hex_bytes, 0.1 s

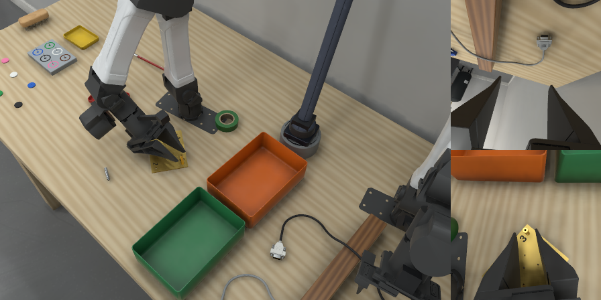R -121 821 611, 58 75 -32, -47 -1 -88, 30. L 263 730 229, -33 81 -48, 85 3 -53, 75. Camera 856, 0 80 60, 100 1 0

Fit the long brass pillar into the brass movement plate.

8148007DE80780A7F8953800800800800800800000
